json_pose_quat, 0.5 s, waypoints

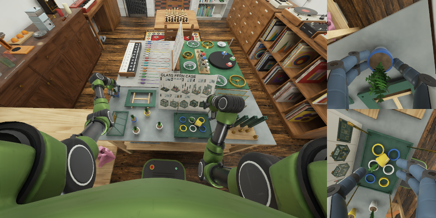R 446 -259 207, 7 -10 -99, -92 -39 -3, 56, tips 0 -37 145, 12 36 147, -12 35 146. L 691 455 46, 0 0 -100, 89 -46 0, 40, tips 0 28 145, 12 -29 146, -12 -29 146. Base. Camera 102 5 811, 51 3 -86, 5 -100 0
{"right": {"position": [0.446, -0.259, 0.207], "rotation": [0.023, 0.832, -0.552, 0.058], "gripper": 0.056, "thumb": [0.000, -0.037, 0.145], "index": [0.012, 0.036, 0.147], "middle": [-0.012, 0.035, 0.146]}, "left": {"position": [0.691, 0.455, 0.046], "rotation": [0.001, 0.854, 0.521, -0.001], "gripper": 0.040, "thumb": [0.000, 0.028, 0.145], "index": [0.012, -0.029, 0.146], "middle": [-0.012, -0.029, 0.146]}, "base": [0.000, 0.000, 0.000]}

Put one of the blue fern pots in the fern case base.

{"right": {"position": [0.446, -0.259, 0.226], "thumb": [0.000, -0.038, 0.145]}, "left": {"position": [0.691, 0.455, 0.065], "gripper": 0.025, "thumb": [0.000, 0.019, 0.142], "index": [0.012, -0.020, 0.144], "middle": [-0.012, -0.021, 0.145]}}
